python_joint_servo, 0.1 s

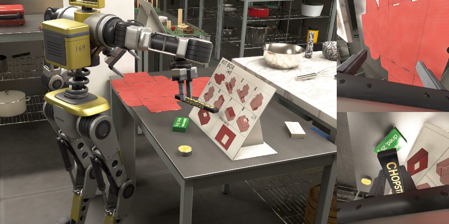R joints 80 83 -97 136 -105 95 -36, 259 -346 935, -12 -24 -96, 99 0 -13, 32. L joints -8 10 -5 136 26 -81 66, 398 139 929, 63 -40 -67, -48 47 -74, 110. Torso joints 452. Base. Camera -1051 -1400 1583, 69 61 -39, 67 -74 2
right.servo_j([1.398, 1.444, -1.692, 2.380, -1.839, 1.659, -0.629])
right.gripper.move(0.032)
left.servo_j([-0.136, 0.169, -0.080, 2.374, 0.449, -1.409, 1.151])
left.gripper.move(0.110)
torso.move(0.452)
base.move(0.000, 0.000, 0.000)

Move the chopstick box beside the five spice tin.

right.servo_j([1.316, 1.604, -1.739, 2.359, -1.947, 1.547, -0.614])
right.gripper.move(0.000)
left.servo_j([-0.136, 0.169, -0.081, 2.373, 0.448, -1.408, 1.152])
